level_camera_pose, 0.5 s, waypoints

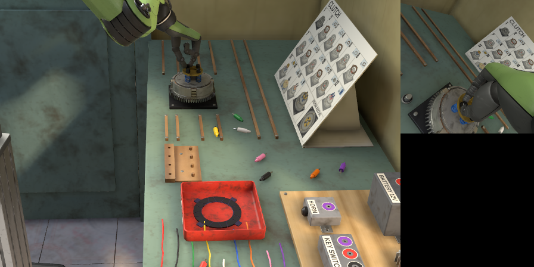R -16 707 1530, 8 99 -13, 93 -3 36, 0, tips 13 37 123, 17 57 125, 7 44 63, -10 42 57. Base. Camera 814, 2 53 85, 100 -3 0
R496677632508599487593497536000t500500500i500500500m500500500r500500500 B500500500

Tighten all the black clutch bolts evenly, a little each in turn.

R496677632501600502577501437000t505512496i501489496m500501499r500501499
